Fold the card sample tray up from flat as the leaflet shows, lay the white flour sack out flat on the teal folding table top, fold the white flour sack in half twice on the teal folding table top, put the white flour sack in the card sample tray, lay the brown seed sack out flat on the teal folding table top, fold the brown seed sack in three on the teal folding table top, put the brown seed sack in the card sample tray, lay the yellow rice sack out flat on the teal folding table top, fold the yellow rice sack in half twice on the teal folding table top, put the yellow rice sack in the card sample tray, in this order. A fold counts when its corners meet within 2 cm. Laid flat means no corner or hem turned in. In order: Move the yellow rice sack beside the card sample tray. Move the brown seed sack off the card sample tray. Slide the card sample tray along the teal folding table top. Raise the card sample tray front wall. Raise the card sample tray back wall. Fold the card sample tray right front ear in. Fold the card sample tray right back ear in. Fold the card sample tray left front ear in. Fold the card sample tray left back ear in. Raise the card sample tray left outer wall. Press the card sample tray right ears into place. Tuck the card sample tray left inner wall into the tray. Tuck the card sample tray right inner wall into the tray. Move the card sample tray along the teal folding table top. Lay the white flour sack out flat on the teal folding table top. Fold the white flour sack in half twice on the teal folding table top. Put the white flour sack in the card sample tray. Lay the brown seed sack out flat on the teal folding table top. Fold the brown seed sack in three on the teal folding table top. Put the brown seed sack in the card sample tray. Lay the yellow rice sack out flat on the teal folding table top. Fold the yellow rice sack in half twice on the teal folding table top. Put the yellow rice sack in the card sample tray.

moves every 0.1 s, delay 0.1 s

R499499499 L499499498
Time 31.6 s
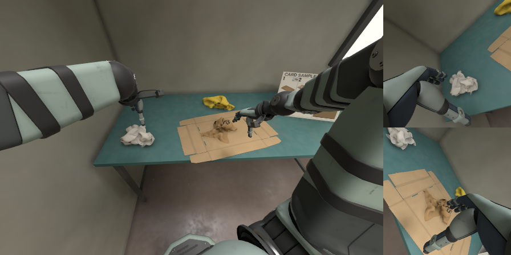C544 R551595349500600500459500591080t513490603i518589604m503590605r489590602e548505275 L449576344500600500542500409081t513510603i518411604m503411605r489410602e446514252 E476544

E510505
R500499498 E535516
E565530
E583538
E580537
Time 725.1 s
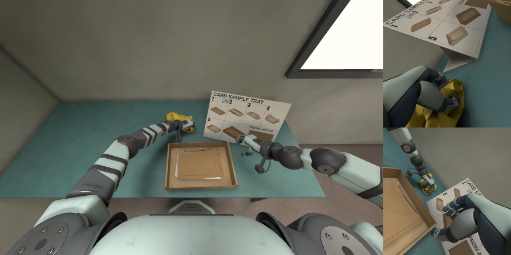C555 R553631313477597510465482592040t513513605i517566606m503565605r489566603e625573242 L495682374528594520423534446020t512478605i518446606m503445605r490444602e437606300 E500555

Lt500495500i500506500m500505500r500505500
Lt500495500i500506500m500505500r500505500
Lt500495500i500507500m500505500r500506500
Lt500495500i500507499m500505500r500506500
Lt500494500i500508498m500505500r500506500
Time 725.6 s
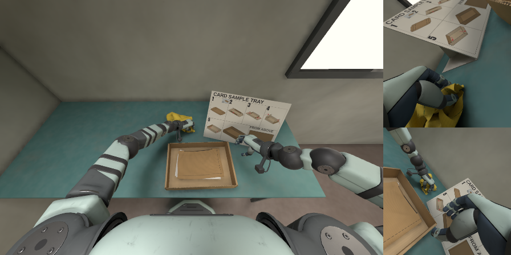C555 R553631313477597510465482592040t513513605i517566606m503565605r489566603e625573242 L495683374528594520423534445007t513472605i518455606m503452606r489452603e437606300 E500555

Lt500494500m500506500r500506500
Lt500492499m500506499r500506499
Lt500497499i499503499m500507499r500506499
Lt501487496i499507497m500504498
Lt503470487i498517492m501508495
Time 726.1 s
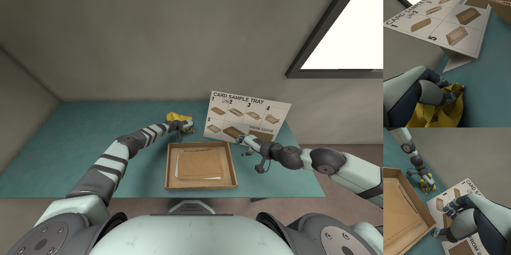C555 R553631313477597510465482592040t513513605i517566606m503565605r489566603e625573242 L495682374528594520423534445002t512472606i518457606m503457606r489459603e437606300 E500555

Lt506456474i497525486m502512492
Lt507453469i496528483m502514491
hold
hold
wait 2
L495478497500499499500
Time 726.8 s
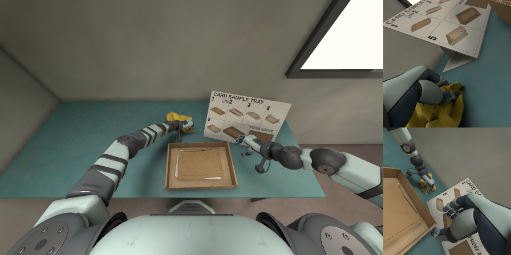C555 R553631313477597510465482592040t513513605i517566606m503565605r489566603e625573242 L495683374528594520424534445000t513469606i518457606m503457606r489460602e437606300 E500555

L491456494499498498500e458470506
L488444493499497497500
L489441492499497497500
L489439492498497497500
R500499500 L490440492498498497500
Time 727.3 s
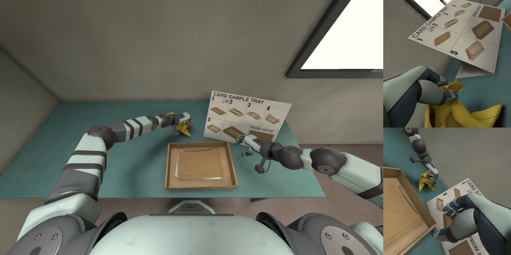C555 R553630313477597510465482592040t513513605i517566606m503565605r489566603e625573242 L492661371530593520427536442000t513469605i518457606m503457606r489461602e419591301 E500555

R500498501 L490440493498498497500e475469493
R499497502500500501500 L490440492498497498500e478472492
R499496503498501507500 L490441491496498498500
R501496504495502514500 L491441491493499497500
R502496505494503518500 L492440491492499497500
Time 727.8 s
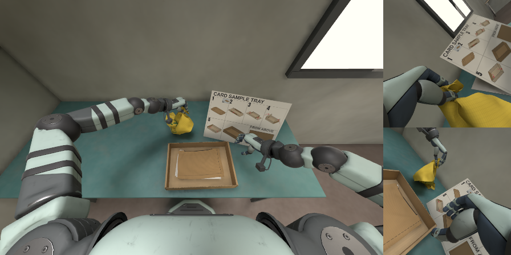C555 R553629314473596509467482593040t513513605i517566606m503565605r489566603e625573242 L487628368534592518432537436000t513469605i518457606m503457606r489461602e405572296 E500555

R502495506493503520500 L493441490491499497500
R502495507493503520500 L493441490491498497500
R502495507494503520500 L493441491491498497500e499475494
R501495507494503520500 L492441491491499497500
R500495508493504520500 L492441491491499497500
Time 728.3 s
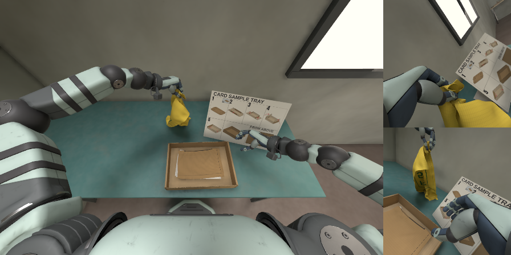C555 R553627318441580500478484596040t513513605i517566606m503565605r489566603e625573239 L483595363539592504437530429000t512469605i518457606m503457606r489461602e401556292 E500555

R499496508493504520500 L493441490492498498500
R498496507493503520500 L494441488492498498500
R496497507494503522500 L496443486491498498500
R493498508495503524500 L497442485491498498500
R491500508495502525500 L499443483491497499500e519471494
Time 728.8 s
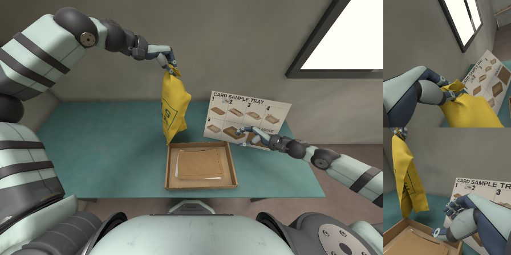C555 R552624323414551496489490599040t513513605i517566606m503565605r489566603e625575242 L480564357544589491441521422000t512469605i518457606m503457606r489461602e404540287 E500555

R489501508495502527500 L500444480490496499500
R487502508495502528500 L501445479490495499500
R486502508496502527500 L502445478490496500500
R485502508496503528500e486535526 L502445477490496500500
R484502508496503528500e482540523 L502446478490496500500
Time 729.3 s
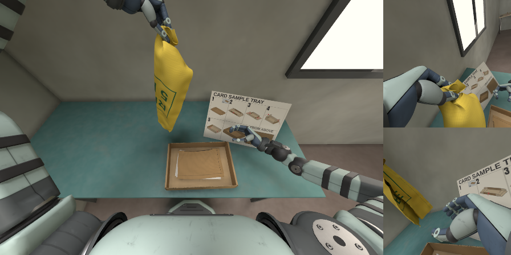C555 R545624328400504496496496600040t513513605i517566606m503565605r489566603e622585255 L481532346548585478447508415000t512469605i518457606m503456606r489461602e417522281 E500555

R488502505497502520500 L501461484494497500500
L500483492
hold
hold
hold
